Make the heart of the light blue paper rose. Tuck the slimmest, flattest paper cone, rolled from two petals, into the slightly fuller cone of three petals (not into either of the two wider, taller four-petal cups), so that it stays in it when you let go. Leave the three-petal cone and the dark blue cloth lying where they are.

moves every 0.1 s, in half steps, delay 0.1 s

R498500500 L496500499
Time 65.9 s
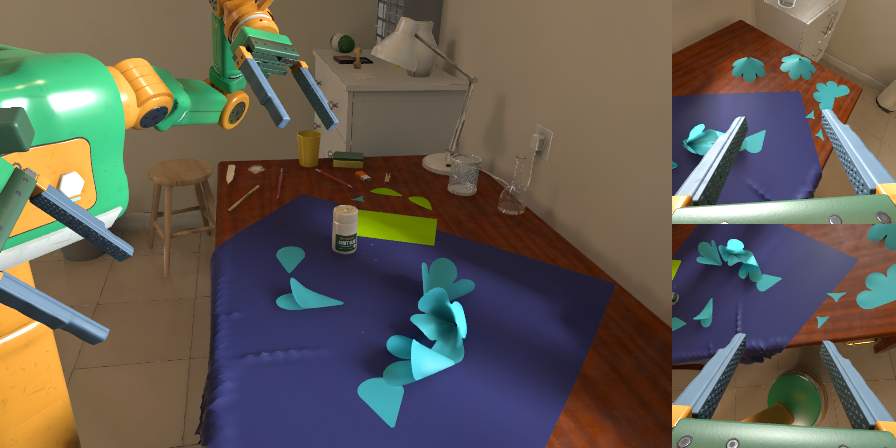C527 R451568354556577531503535406080e393552302 L493546417550558436434477429080e453554479

L500510508502498500500
L506528524505494503500
L511548539507490505500
L514564552511486508500
L515578560512484511500
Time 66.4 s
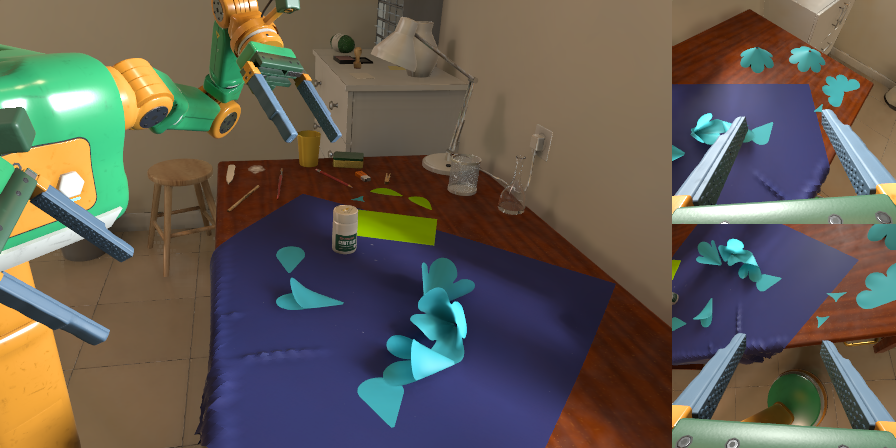C527 R452568354556577531503535407080e393552302 L495553422551562440438478425080e449558479

L514586564514484511500
R496500499 L509592565516482511500
L506596562516482511500e442528486
L502596560516482511500
L496596560516482511500
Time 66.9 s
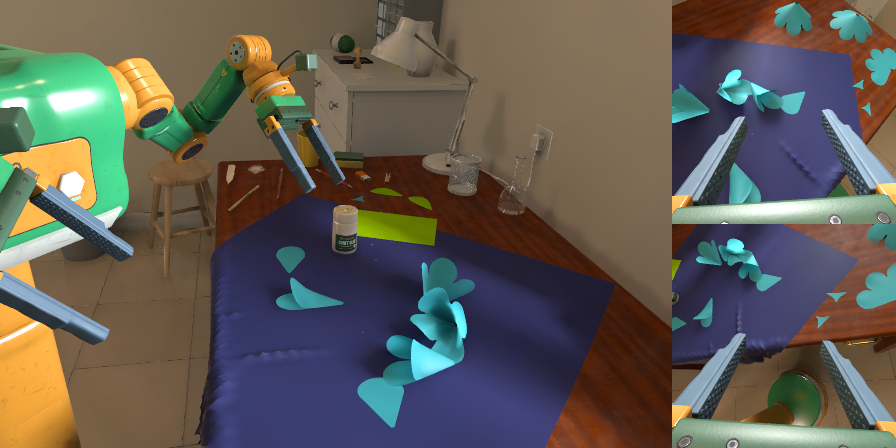C527 R451568354556577531503535406080e393552302 L499577439552573455452482414080e435569476

L491598557516482511500
L487600555516482513500
L483598554518480514500
L477598553518480514500
L471596551518480514500
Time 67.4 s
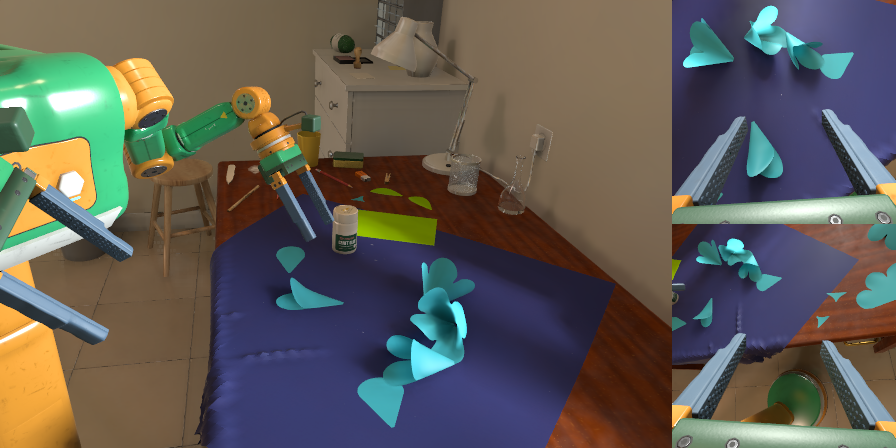C527 R451568354556577531503535406080e393552302 L497603453550583474468489406080e422575470

L467596551518480514500
L466588546518480514500
L465578542516480513500
L469560533514484511500
L477542524511488508500
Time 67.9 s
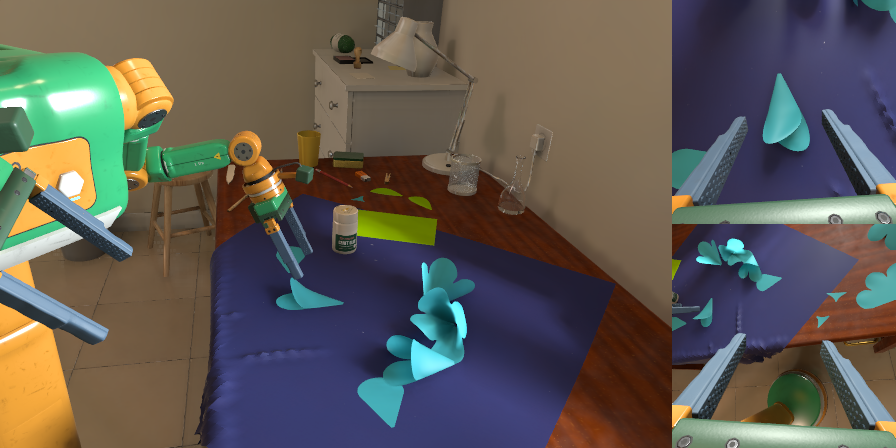C527 R451568354556577531503535406080e393552302 L489627465543590494486500401080e414578463

L487524514
L493510507504498503500
hold
hold
L501502496
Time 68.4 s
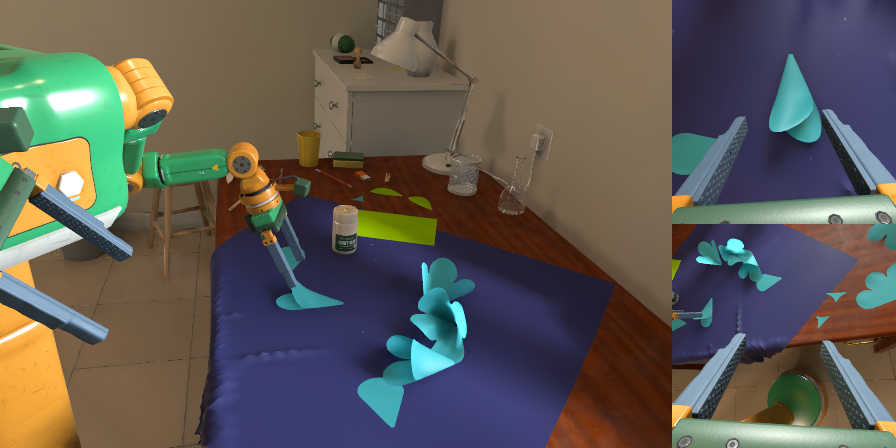C527 R451568354556577531503535406080e393552302 L487631468540592499489504401080e413579461

L511516488
L520530480498500500500
L520542484
L512548490
L505540497
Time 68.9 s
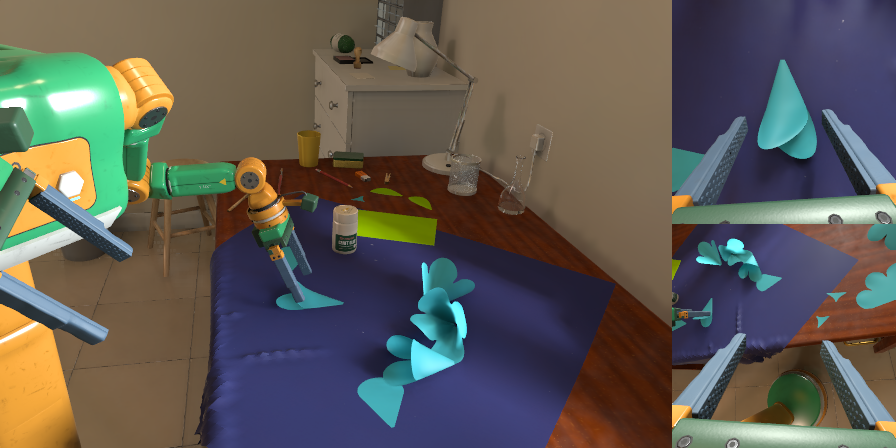C527 R451568354556577531503535406080e393552302 L491638465540592499489503401080e416582459

L500526500
L498512500
hold
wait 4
L496500501
hold
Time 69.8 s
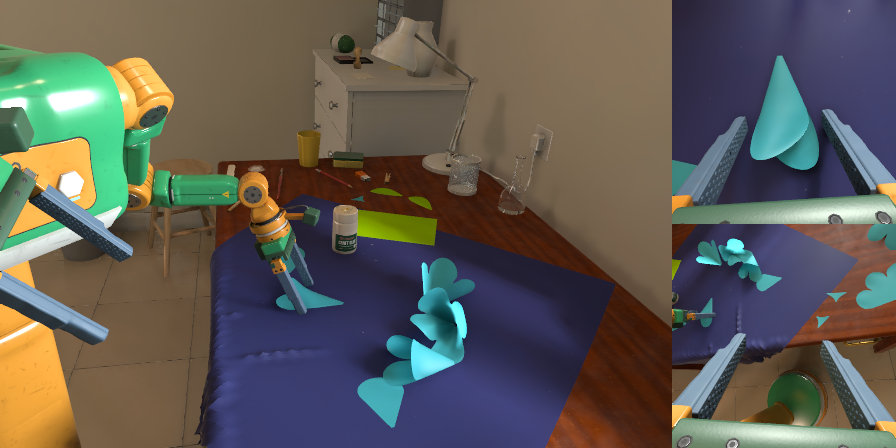C527 R451568354556577531503535406080e393552302 L491643464540592499489503401080e417584457

L498498500
hold
hold
L500500500500500500460
L498500500500500500460
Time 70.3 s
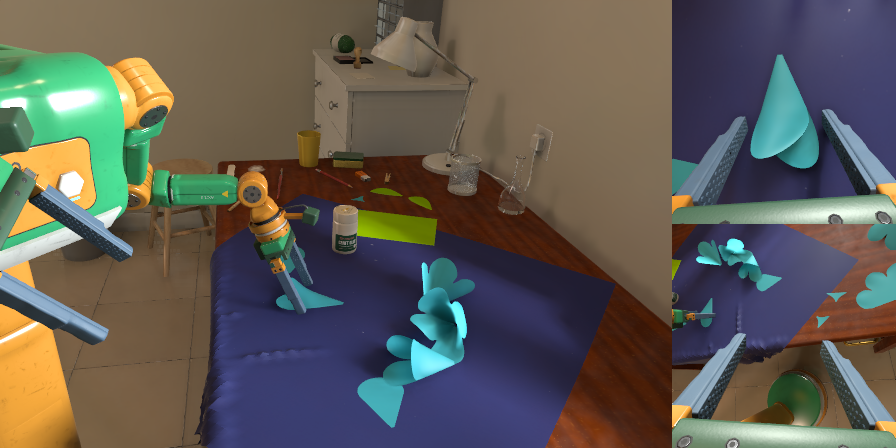C527 R451568354556577531503535406080e393552302 L491643465540592499490503401080e417583457

L498500500500500500470
hold
L498500500500500500497
hold
hold
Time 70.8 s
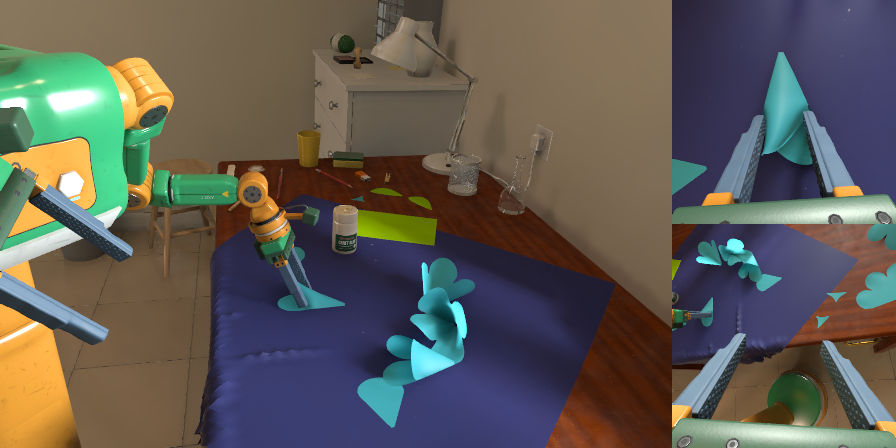C527 R451568354556577531503535406080e393552302 L491643464540592498489503401038e417583457

hold
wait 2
L500488498
L501468494
L504458491500500498503
L505460487
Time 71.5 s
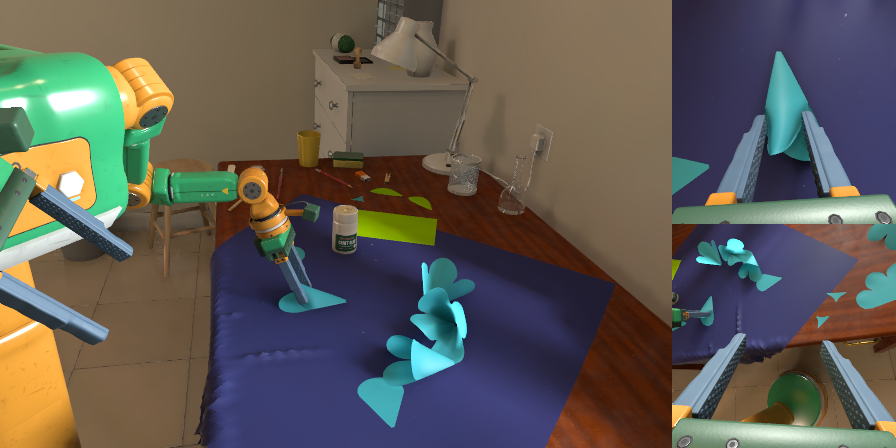C527 R451568354556577531503535406080e393552302 L491640464540592499489503401037e417583458

L503472486500500500497
hold
L500496498
hold
hold
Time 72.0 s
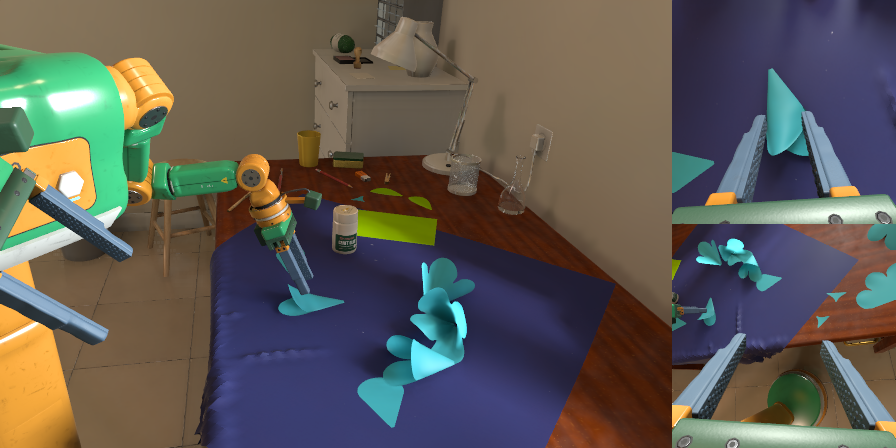C527 R451568354556577531503535406080e393552302 L492634462540592499490503401037e417582459

hold
L498500500500500500503
hold
hold
hold
L498500500500492500540
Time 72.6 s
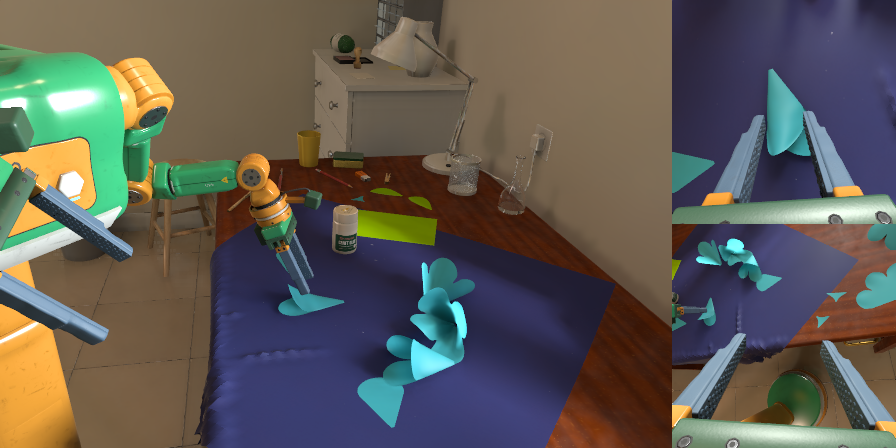C527 R451568354556577531503535406080e393552302 L492634462540592499490503401040e417582459

L496500499500484500500
L494500499500476500500
L494502499500472500500
L494512499502476500500
L496524497502482500500
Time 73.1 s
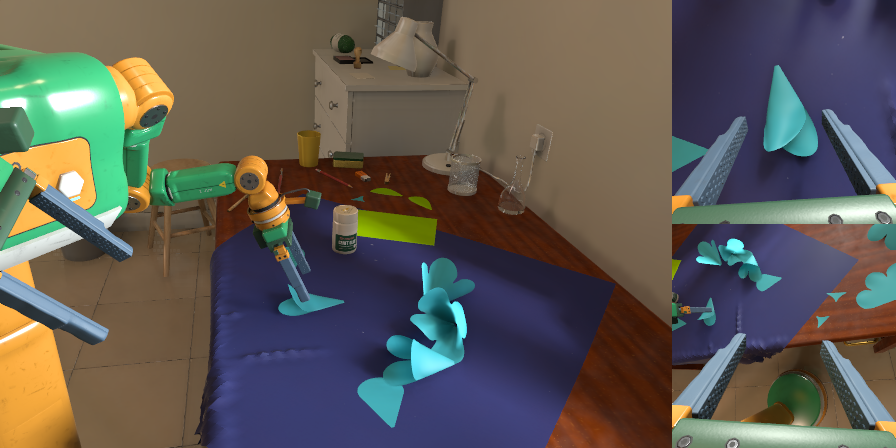C527 R451568354556577531503535406080e393552302 L491634462540592505506503400080e417585455

L500534500500490500500
L500538500e502510480
L500532500
L498522500
L498510500
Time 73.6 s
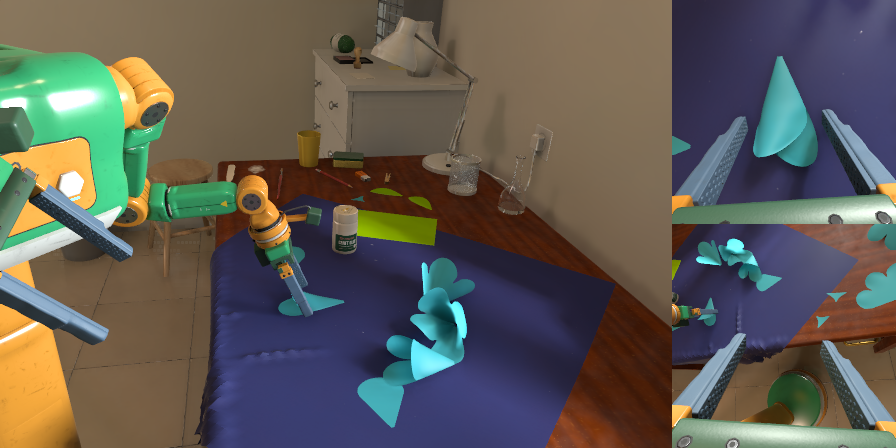C527 R451568354556577531503535406080e393552302 L492642461539592508514503401080e418588450

hold
hold
L500504502
hold
hold
L500502502
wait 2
L500500502502500500460
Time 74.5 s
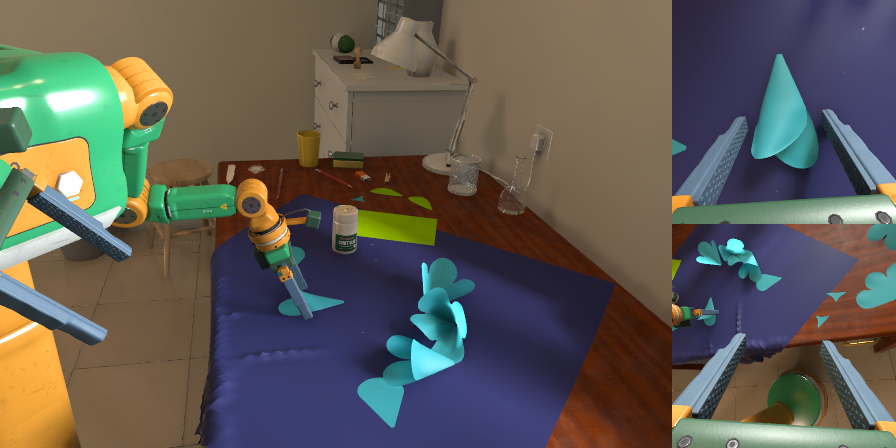C527 R451568354556577531503535407080e393552302 L491643461539592508514503401080e418588450

L500500502502500500460
L500502502502500500460
L498500500
hold
hold
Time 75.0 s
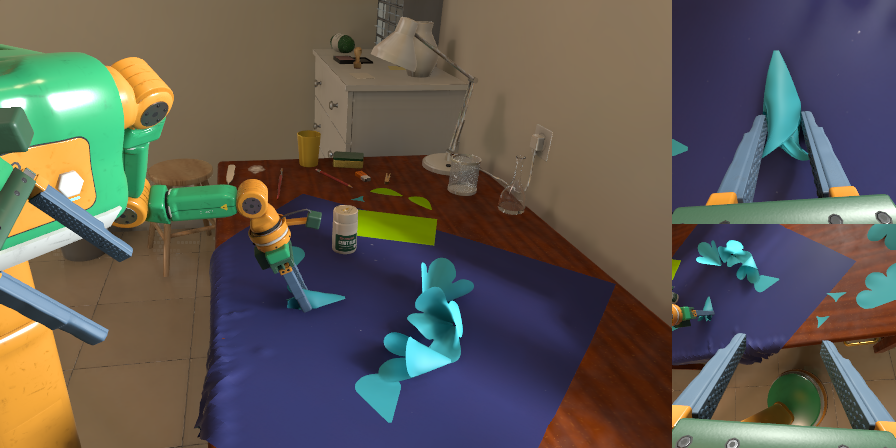C527 R451568354556577531503535406080e393552302 L491643461539592509514504401036e418588450

hold
hold
hold
hold
hold
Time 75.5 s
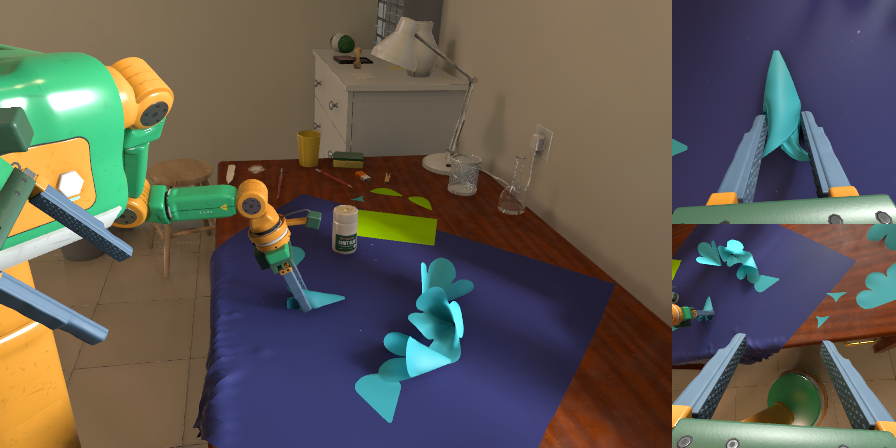C527 R451568354556577531503535407080e393552302 L491643461539592509514504401036e418588450

hold
hold
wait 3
L500498500
L500480498
L501460496
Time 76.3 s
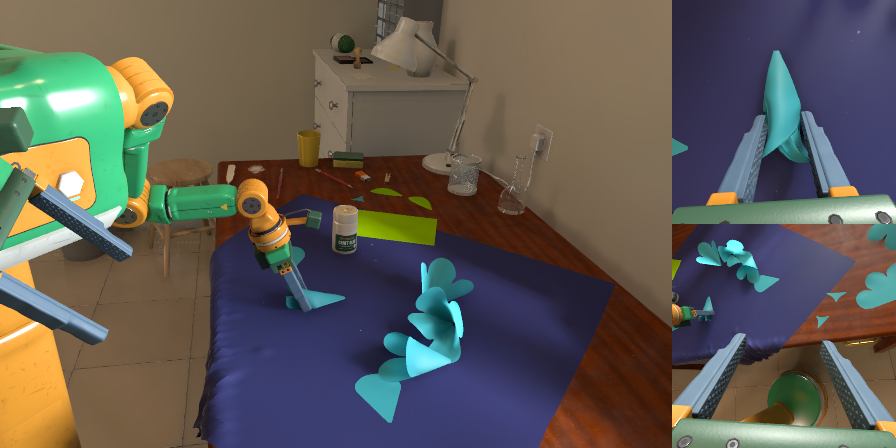C527 R451568354556577531503535407080e393552302 L492643461539592509514504401036e418588450

L502456490
L502464488
L502480490
L501494496
hold
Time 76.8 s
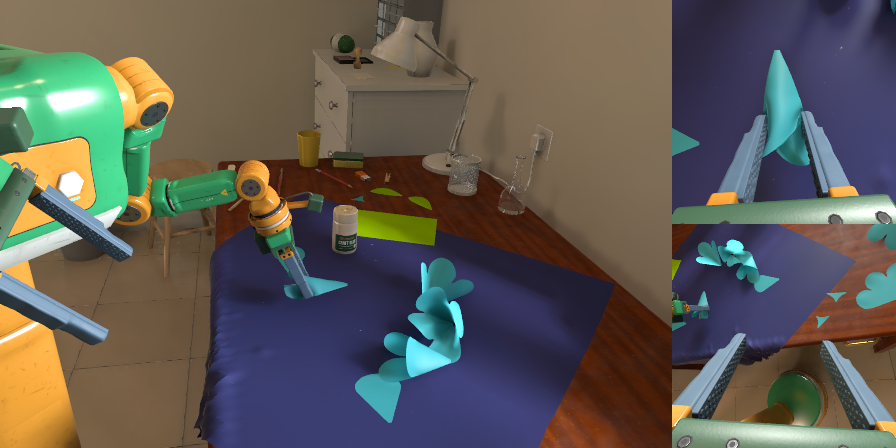C527 R451568354556577531503535407080e393552302 L492634459539592509514504401036e419587451

hold
L502500482498500500500
L506502458
L514502438498502500500e515508495
L521500425498504500500e533486551
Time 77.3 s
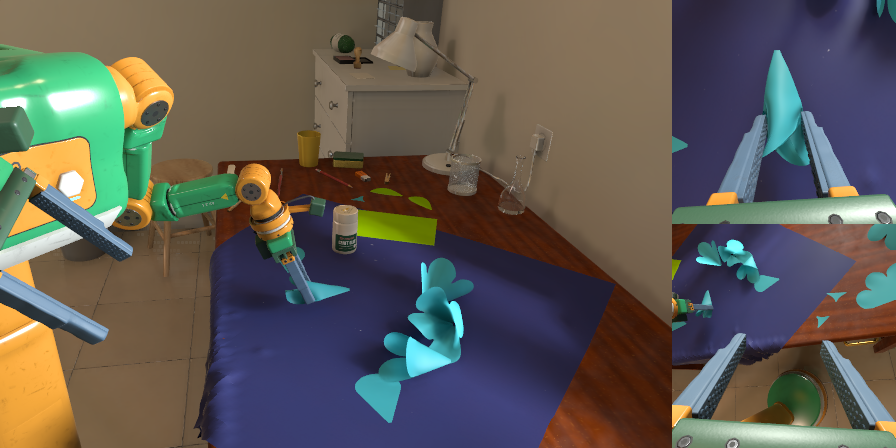C527 R451568354556577531503535406080e393552302 L493634453539592508514503401036e420588450

L523500413498504500500e569458602
L519504406498506500500e605448596
L515506403e620460552
L519506406496504501500e611480506
L528508420496504501500e583500474
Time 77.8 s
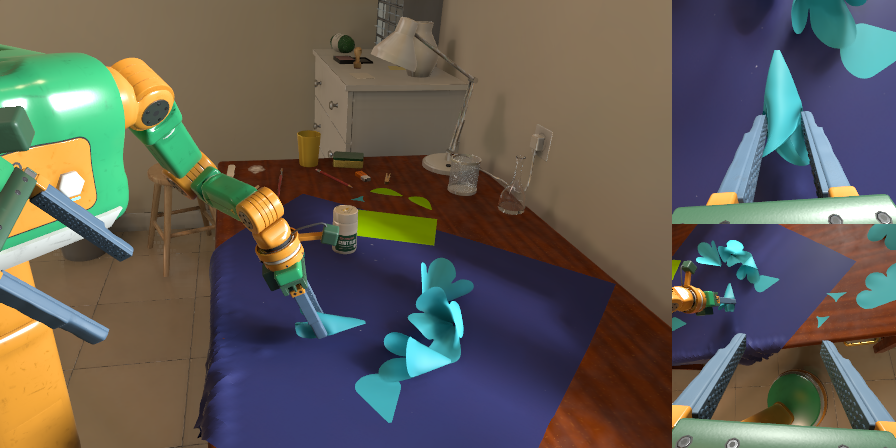C527 R451568354556577531503535406080e393552302 L499636426539592506510502401036e446581464

L535510436496504501500e557512460
L546512462
L554514486
L547514499
L534510505
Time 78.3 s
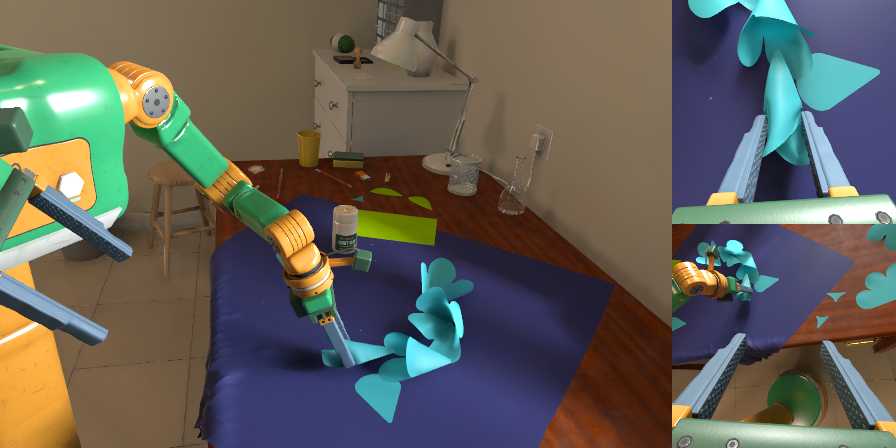C527 R451568354556577531503535406080e393552302 L511639418538592504508501400036e457583456

L518506504
L504500501
hold
L498498500498500500500
hold
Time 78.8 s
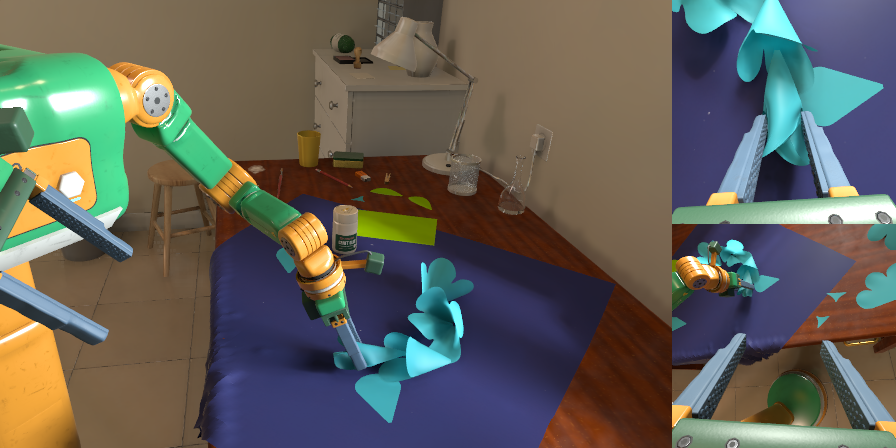C527 R451568354556577531503535406080e393552302 L514640418538592503508500400036e458583455

hold
L514504501500500502500
L530508502501502504500
L535508501501502506500
L533506500499502504500
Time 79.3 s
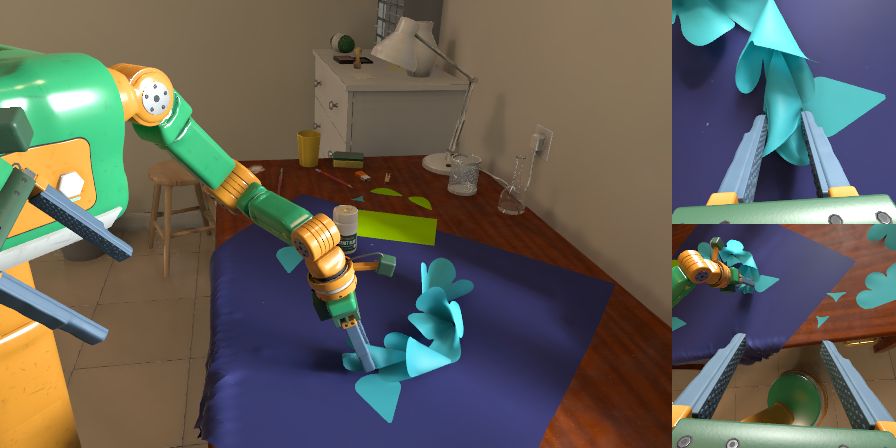C527 R451568354556577531503535406080e393552302 L519641418535593503507500400036e462582452

L526504501500500502500
L522502502500500502500
L524500503500500502500
L524500501500500502500
L524500501500500502500
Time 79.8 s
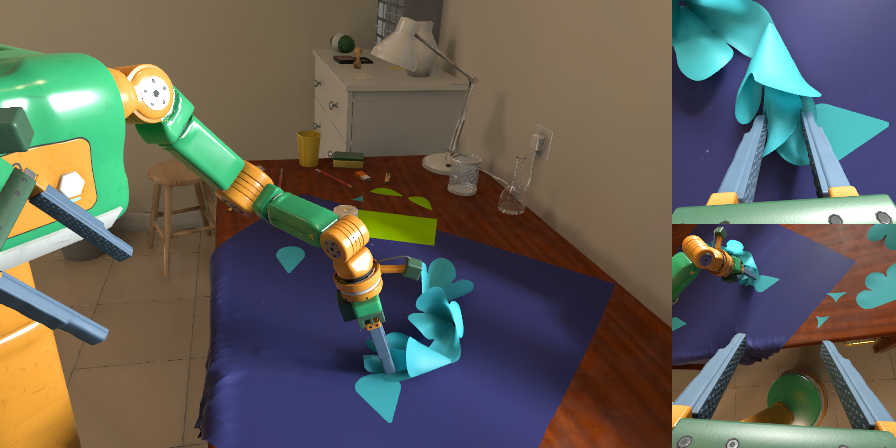C527 R451568354556577531503535406080e393552302 L526642419533594503507500400036e466581449

L520500502
L512498502
hold
hold
L498500500500500500500
L498500500
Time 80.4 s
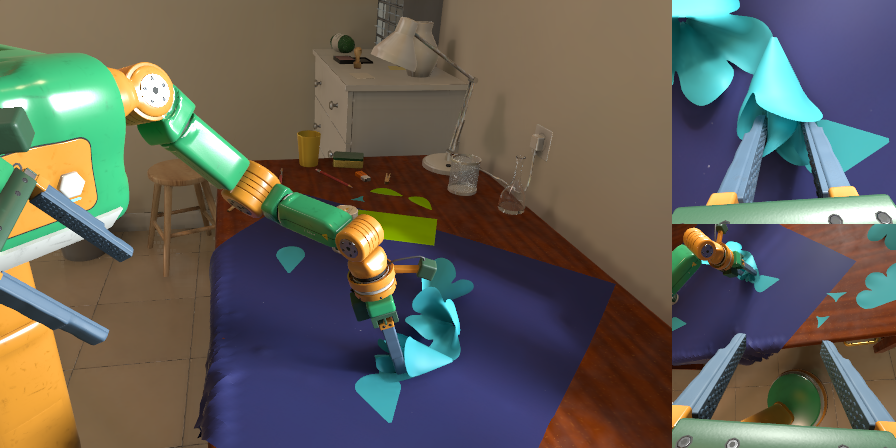C527 R451568354556577531503535406080e393552302 L530642419532595502507500400036e469580446

hold
hold
hold
L498498502500500500521
hold
hold
